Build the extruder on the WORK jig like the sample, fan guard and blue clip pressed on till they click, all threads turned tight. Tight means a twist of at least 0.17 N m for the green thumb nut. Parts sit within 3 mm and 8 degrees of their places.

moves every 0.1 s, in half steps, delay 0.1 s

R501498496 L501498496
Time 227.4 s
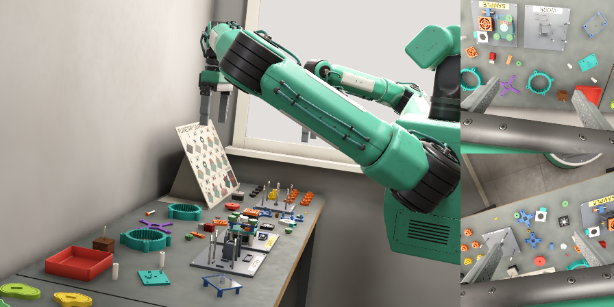C509 R569555705501600499465499406110e654515738 L495538615501600500465501406110e512499525

B502505503
B507516509
B512531517
L493502488 B516543523
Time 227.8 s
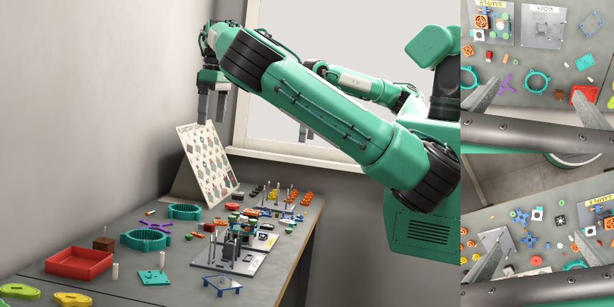C509 R565555701500600499466499406110e650515736 L492538610500600500466500406110e511499521

B518549526
B518546525
B515538521
B510524514
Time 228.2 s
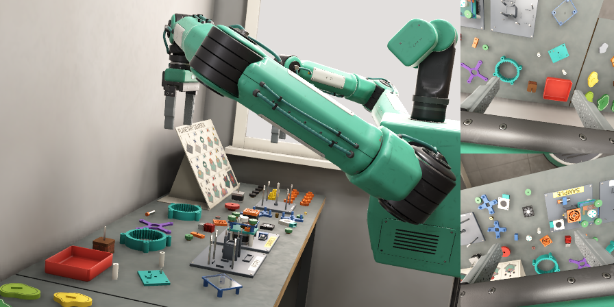C509 R541555676501600500473500404110e625515720 L474539581501600501474501404110e502499496

hold
hold
R506500508
hold
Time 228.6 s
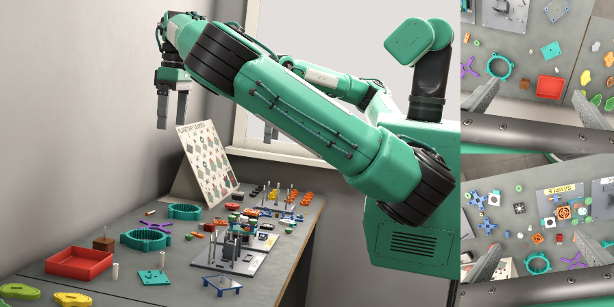C509 R537555673501600499475499403110e618515715 L473538577501600500475500403110e500499488

hold
hold
hold
hold
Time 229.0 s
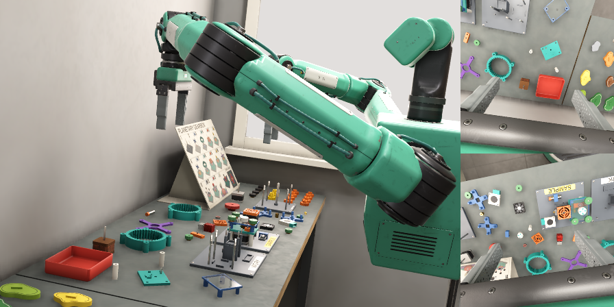C509 R537555673501600499475500403110e618515715 L472539576501600500475501403110e500499488

hold
hold
L501490504500504500460
L503490513500508500460
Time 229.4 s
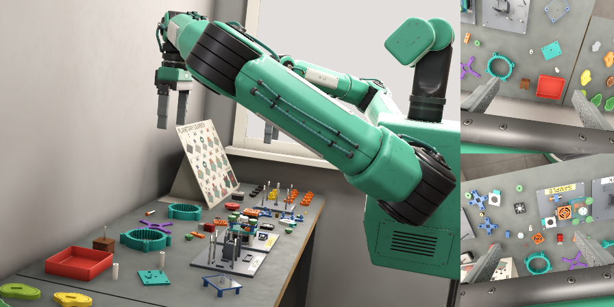C509 R537555673501600499475499403110e618515715 L472538576501600500475500403110e500499489

L504530519500510500460
L504576519500510500460
L501600513500506500460e480542506
L503598507500504500477e483540502
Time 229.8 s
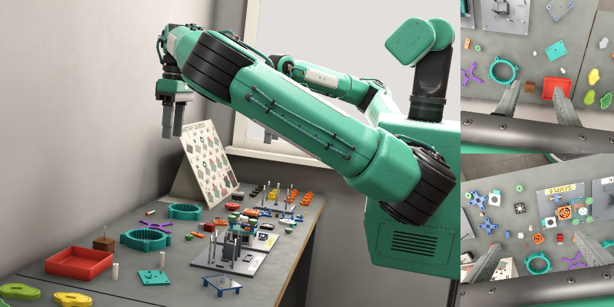C509 R537555673501600499475499403110e618515715 L473548581501600500468500405039e498502492

L504592501500504500500e484542500
L504588501e484542500
L504586501502502500500e483544502
L502584500e485542503
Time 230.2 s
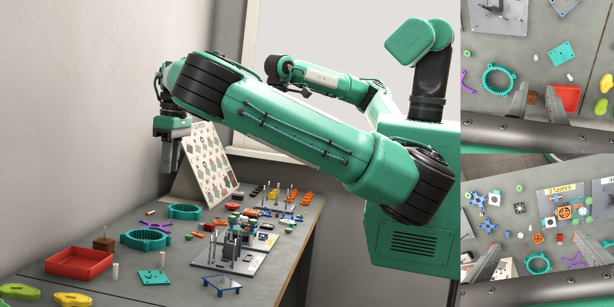C509 R537555673501600499475499403110e618515715 L473568582501600500466500406026e494511492

L502582499e487542503
L502580499e488540506
L502576500500502500500e490538508
L502576499e490540508
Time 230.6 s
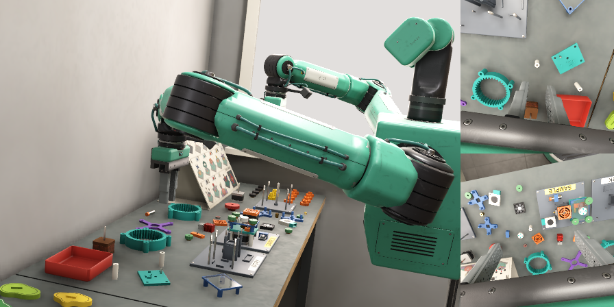C509 R537555673501600499475499403110e618515715 L473586582501600500466500406026e491519492

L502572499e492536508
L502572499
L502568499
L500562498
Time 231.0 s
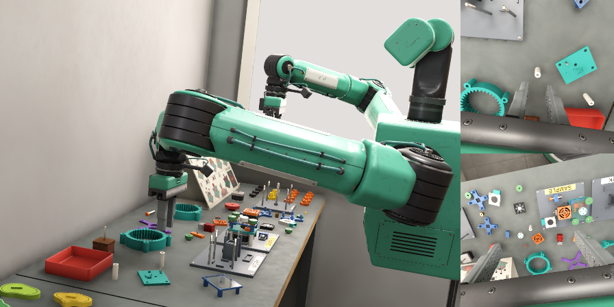C509 R537555673501600499475499403110e618515715 L473602583501600500465500406026e490527493

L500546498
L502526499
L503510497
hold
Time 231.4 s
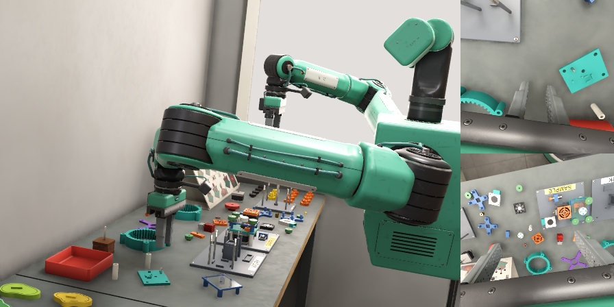C509 R537555673501600499475499403110e618515715 L473611583501600500466500406026e489533494

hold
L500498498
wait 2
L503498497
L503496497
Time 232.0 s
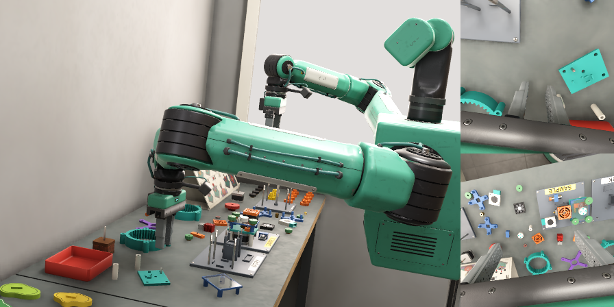C509 R537555673501600499475499403110e618515715 L473611583501600500466500406026e489533494

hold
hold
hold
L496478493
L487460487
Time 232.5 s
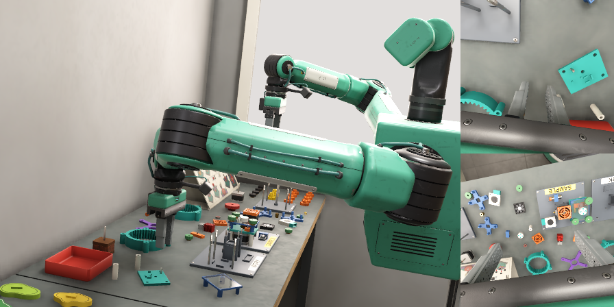C509 R537555673501600499475499403110e618515715 L473611582501600500466500406026e489533494

L459462472e504480484
L436478458
L441508462
L465532475
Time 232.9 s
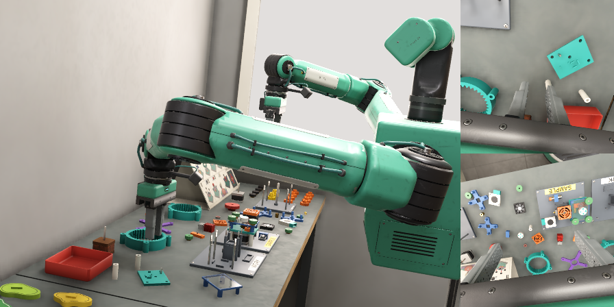C509 R537555673501600499475499403110e618515715 L464604577501600500466500406026e489530490

L486534489
L497522495
L502510499
hold
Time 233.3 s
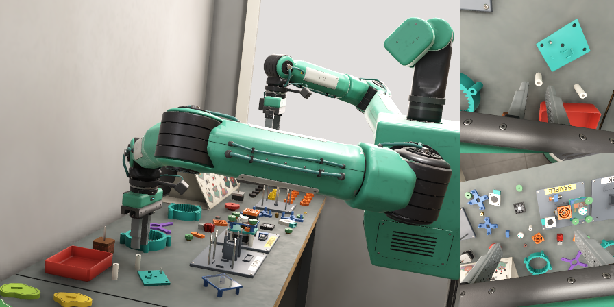C509 R537555673501600499475499403110e618515715 L459610575501600500465500406026e489534489

hold
L501518494
L500536492
L499542494
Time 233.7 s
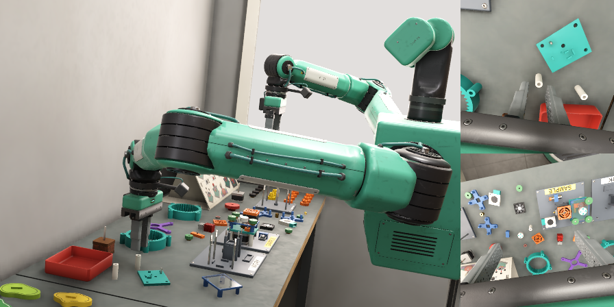C509 R537555673501600499475499403110e618515715 L460612574501600500465500406026e489535489

L501536496
L502522499
hold
hold
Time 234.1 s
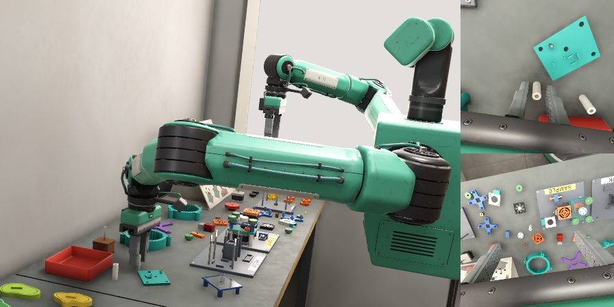C509 R537555673501600499475499403110e618515715 L459620574501600500466500406026e488539489

L502498499500500500483
hold
hold
hold
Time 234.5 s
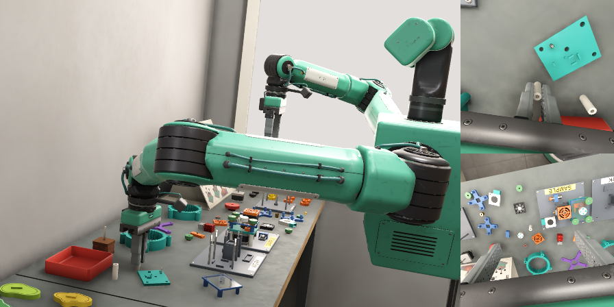C509 R537555673501600499475499403110e618515715 L459620574501600500466500406011e488539489

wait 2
L500474498e502482499
L502446499e503470497
L510418500e506456493
L526408502
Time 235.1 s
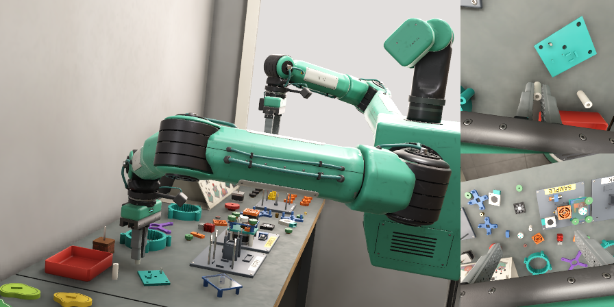C509 R537555673501600499475499403110e618515715 L459615574501600500466500406011e489536489

L548410505500502500500
L570420510
L589436515500504500500e508456502
L602454520500504500500
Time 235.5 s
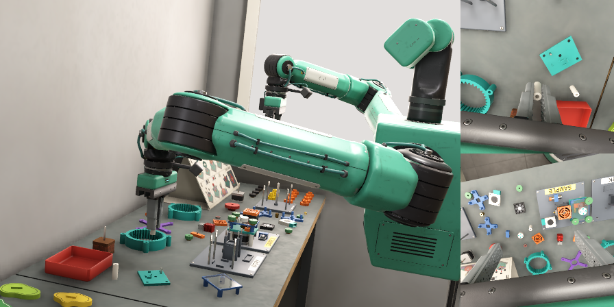C509 R537555673501600499475499403110e618515715 L469597575501600500465500406011e491526486

L612470520500504500500
L616482521500504498500
L618492521500504498500e502480527
L616502521500504498500e502482537
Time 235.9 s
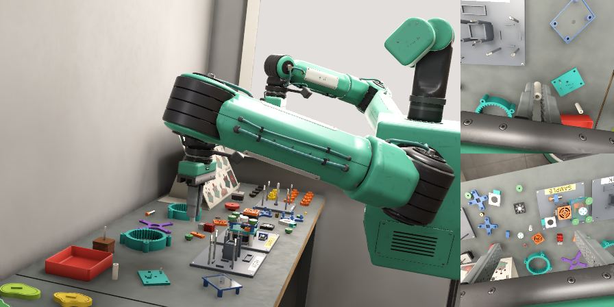C509 R537555673501600499475499403110e618515715 L492589580500600500462500408011e492519488

L601514517
L577524512500502500500
L546530507
L522528501
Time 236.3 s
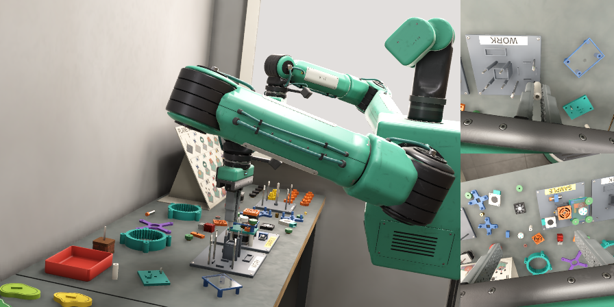C509 R537555673501600499475499403110e618515715 L513592584500600499460499408011e492517496

L509520498
L504514499
L502510499
L500506498
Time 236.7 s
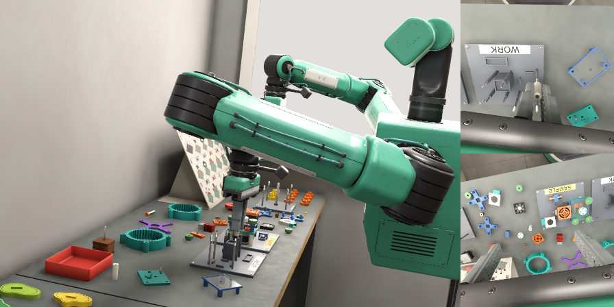C509 R537555673501600499475499403110e618515715 L516597584500600499460499408011e491520498

hold
hold
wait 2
L499500498
L499502496
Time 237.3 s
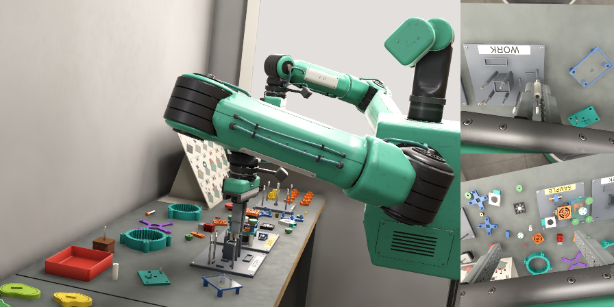C509 R537555673501600499475499403110e618515715 L516598584500600499460500408011e491520498

L499506496
L500510498
L502510499
hold
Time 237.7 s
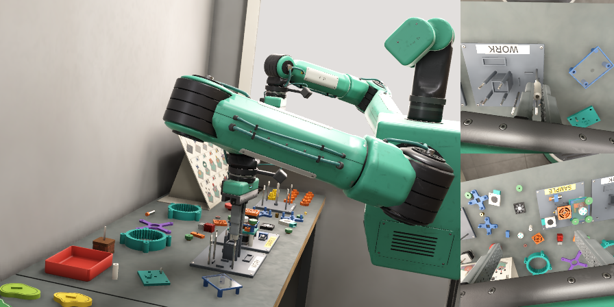C509 R537555673501600499475499403110e618515715 L515600584500600499460500408011e491521498

hold
hold
L500520498
L500544498e495522511
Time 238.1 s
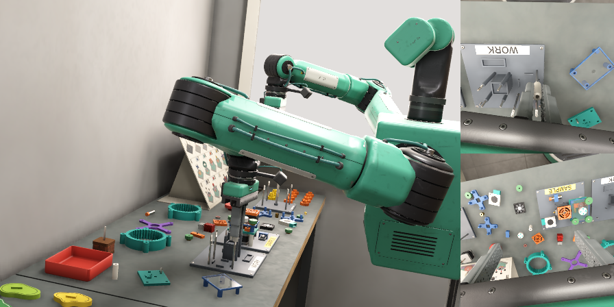C509 R537555673501600499475499403110e618515715 L515601584500600499460499408011e491522498

L502558499e493528511
L502558499e493532511
L503556497500502500500e493536511
L503544497e496528509
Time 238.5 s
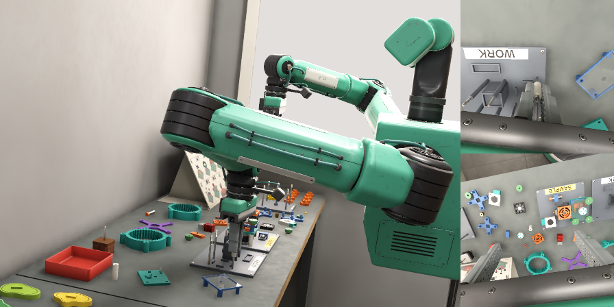C509 R537555673501600499475499403110e618515715 L515612584500600499460499408011e489527501

L500526498
L502508499
hold
hold
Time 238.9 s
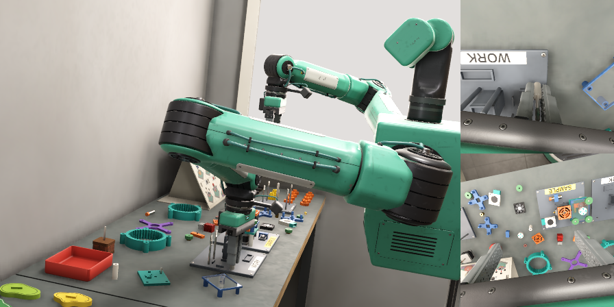C509 R537555673501600499475499403110e618515715 L515618584500600499459499409011e489531502

L500498498500500500505
hold
hold
hold
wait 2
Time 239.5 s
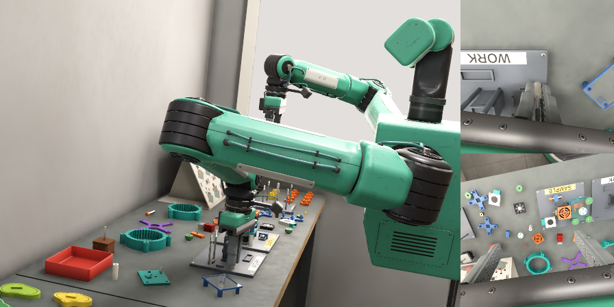C509 R537555673501600499475499403110e618515715 L515618584500600499459499409015e489531502

L503494497
L503474497
L500448498
L500422500
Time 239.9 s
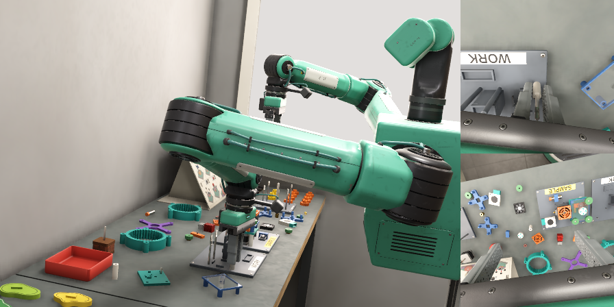C509 R537555673501600499475499403110e618515715 L515616584500600499459499409016e489530501

L495408497500498500510e510450484
L471416485e510456465
L441434470e508472446
L413460457500498500500e506494438
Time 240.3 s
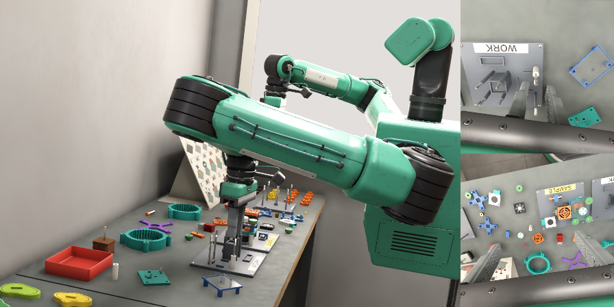C509 R537555673501600499475499403110e618515715 L513599583500600499460499409026e491520496

L396482451500496500500e504506437
L389496447500496500500e503518441
L387498449500496500500e504518449
L389500449e504514464
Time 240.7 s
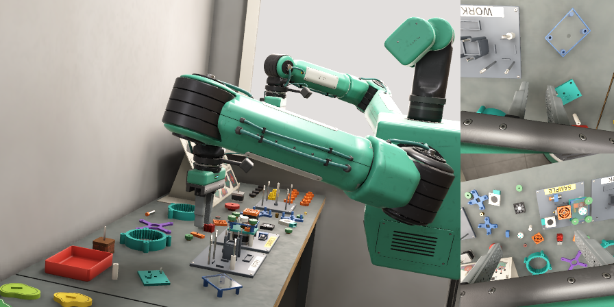C509 R537555673501600499475499403110e618515715 L492594574501600500461500408026e492521483

L389502447500498502500
L393506448500496502500
L398514452
L411530457
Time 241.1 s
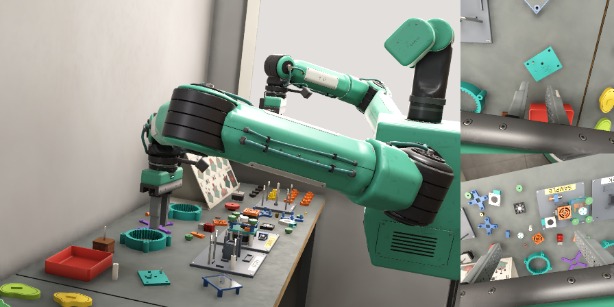C509 R537555673501600499475499403110e618515715 L468594564501600500464500407026e493524475

L426542464501498502500e494530501
L450554476e492530508
L472558487e494528509
L491548494
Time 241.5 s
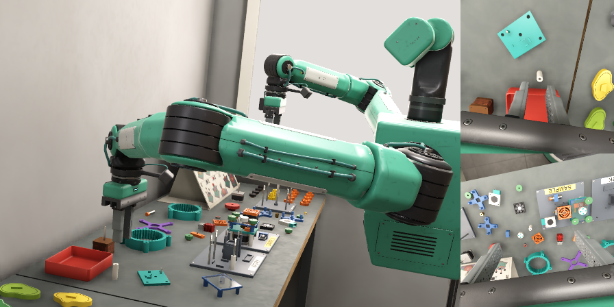C509 R537555673501600499475499403110e618515715 L451603556501600501465501406026e492530474

L500528498
L504512499500500500500
hold
hold
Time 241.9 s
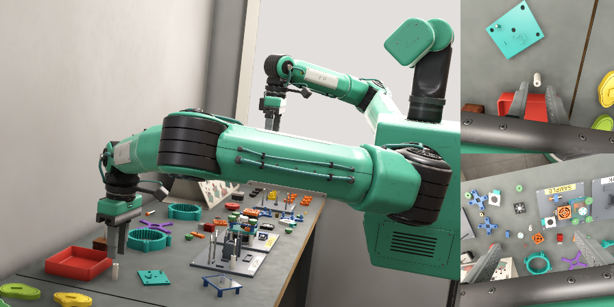C509 R537555673501600499475499403110e618515715 L450610556501600500465501406026e491534475

hold
L500518498
L500536498
L500546498
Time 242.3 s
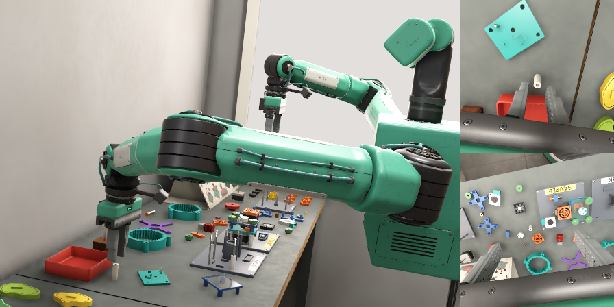C509 R537555673501600499475499403110e618515715 L450613556501600500465501406026e491535475

L500538498
L500522498
hold
hold
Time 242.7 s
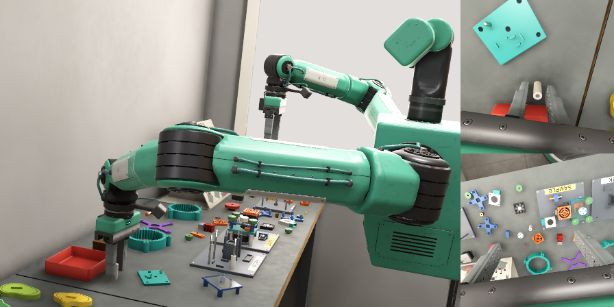C509 R537555673501600499475499403110e618515715 L450620556501600500465501406026e491539476

L503498497500500500483
hold
hold
hold
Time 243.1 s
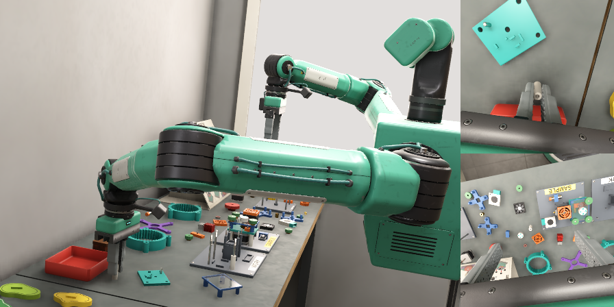C509 R537555673501600499475499403110e618515715 L450620556501600500465501406011e491539476

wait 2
L500474498
L502446500e502472500
L511420507e504456499
L523410516
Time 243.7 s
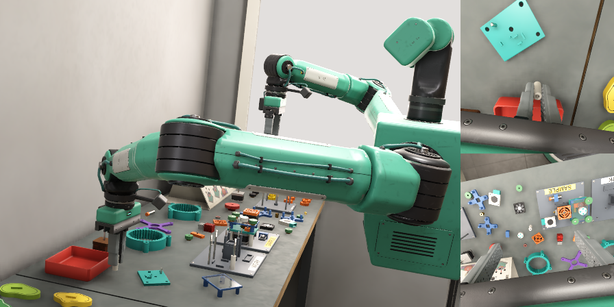C509 R537555673501600499475499403110e618515715 L450613556501600500465501406011e491536475

L538414529
L554424543500502500500
L569438555e499466531
L580452562500502500500e499466539
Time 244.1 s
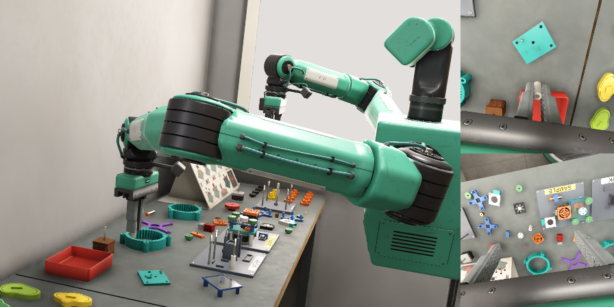C509 R537555673501600499475499403110e618515715 L459595563500600500464500407011e492527477

L587468567500504500500e497472547
L588478570e496482554
L592486573500504498500e496484561
L594492573
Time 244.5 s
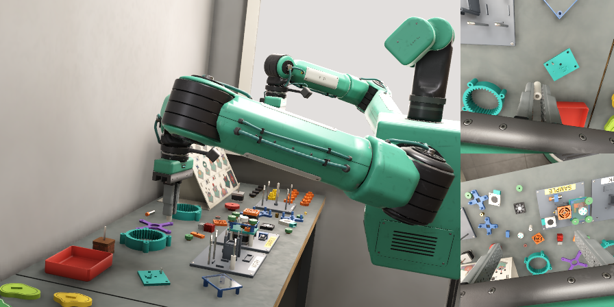C509 R537555673501600499475499403110e618515715 L478589578500600500462500407011e492521486

L594500573500504500500
L591508568
L577516557
L556522542502502499500e500508551
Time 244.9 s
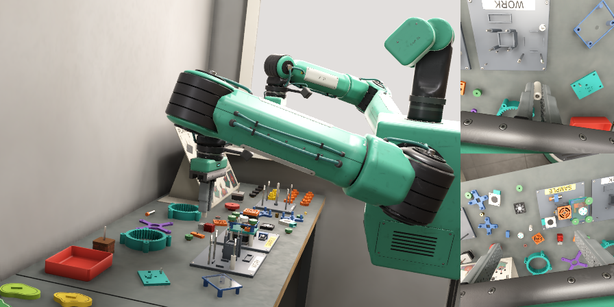C509 R537555673501600499475499403110e618515715 L497590594500600499460499408011e491519501

L533526524e500510535
L518526510
L508520502
L504514499
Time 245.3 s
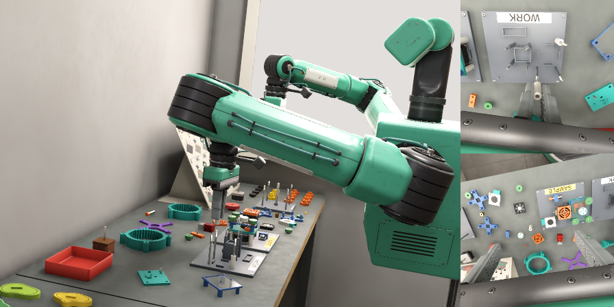C509 R537555673501600499475499403110e618515715 L503596599501600500459500409011e491520509

L502508499
L500506498
hold
hold
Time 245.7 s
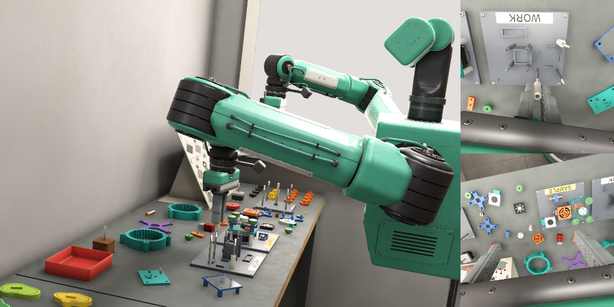C509 R537555673501600499475499403110e618515715 L503598599501600500459500409011e491522509

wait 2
L501500496
L501504496
L501508496
L502508499
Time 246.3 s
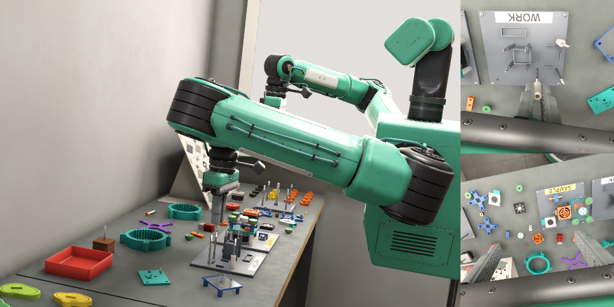C509 R537555673501600499475499403110e618515715 L503598599501600500459500409011e491522509

L502508499
hold
hold
hold
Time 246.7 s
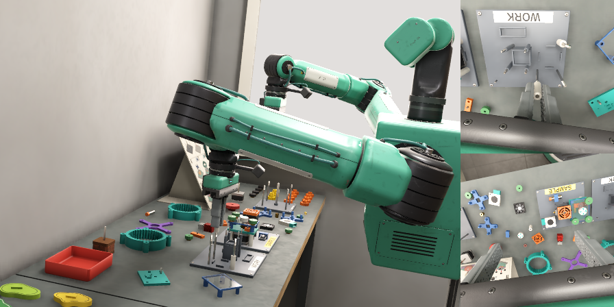C509 R537555673501600499475499403110e618515715 L503600599501600500459500409011e491523509

L500520498
L500544498
L500558498
L500558498e497528514
